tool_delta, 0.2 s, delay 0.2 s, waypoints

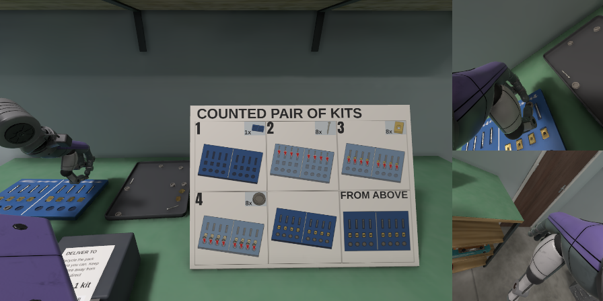R 424 130 -230, 12 98 12, 69 -18 70, 96, tips 15 -12 123, 21 106 124, 4 106 125, -13 107 122. L -369 315 467, 0 100 3, 4 3 -100, 3, tips 18 -34 106, 19 -58 108, 7 -45 64, -10 -42 57. Base. Head 45 27. Camera 370, 0 45 89, 100 0 0

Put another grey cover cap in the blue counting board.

R500500500500500500500t500500500i500500500m500500500r500500500 L418536503499501541497t501498498i501503498m500500500r500500500 B499500500 E499501
